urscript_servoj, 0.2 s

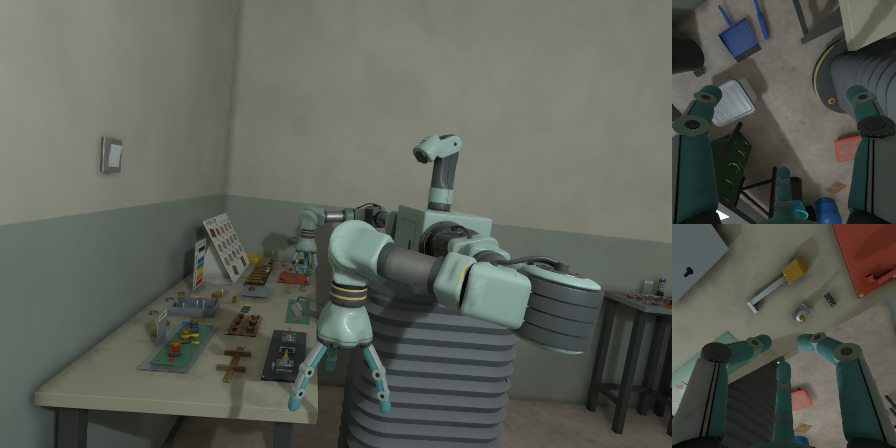R joints 96 87 -102 94 -121 101 -50, 370 -572 96, 0 1 -100, -90 -43 0, 34, tips 0 -25 146, 22 12 146, -22 12 146. L joints 74 90 -69 131 -125 114 -83, 301 421 151, 0 0 -100, 7 -100 0, 142, tips 0 82 147, 71 -41 147, -71 -41 147. Torso joints 341. Base. Camera 380 1004 488, -8 -99 -11, -99 7 11
servoj([1.6702, 1.5144, -1.7790, 1.6416, -2.1061, 1.7603, -0.8684]) # right
rq_move(194) # right
set_thumb([0.000, -0.025, 0.146]) # right
set_index([0.022, 0.012, 0.146]) # right
set_middle([-0.022, 0.012, 0.146]) # right
servoj([1.2984, 1.5723, -1.2124, 2.2871, -2.1744, 1.9968, -1.4416]) # left
rq_move(0) # left
set_thumb([0.000, 0.082, 0.147]) # left
set_index([0.071, -0.041, 0.147]) # left
set_middle([-0.071, -0.041, 0.147]) # left
set_torso([0.341])
set_base([0.000, 0.000, 0.0000])

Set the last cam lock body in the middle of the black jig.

servoj([1.6111, 1.5033, -1.7941, 1.5171, -2.0578, 1.6643, -0.8795]) # right
set_middle([-0.022, 0.012, 0.147]) # right
set_base([0.000, 0.000, 0.0001])
